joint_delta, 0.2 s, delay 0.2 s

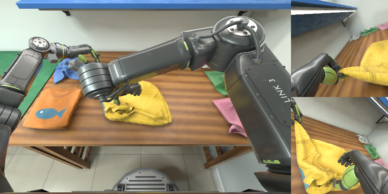R joints 102 -3 -96 104 -110 104 -40, 400 85 110, 7 12 -99, 85 -53 0, 55, tips 15 12 124, 21 82 125, 4 82 125, -12 82 121, -28 84 109. L joints 60 42 -40 60 109 -67 -52, 621 246 96, 12 -43 -89, -56 71 -42, 0, tips 15 -39 125, 22 -52 126, 6 -48 125, -12 -47 122, -28 -87 110. Torso joints 306. Base. Head 0 52. Camera 98 2 489, 62 0 -78, 0 -100 0

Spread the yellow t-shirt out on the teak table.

R511529494520497481470501t500500500i500500500m500500500r500500500l500499500 L501500500501500500501500t506458475i497527486m500511494r500500500l500498499 B500500500 E501500
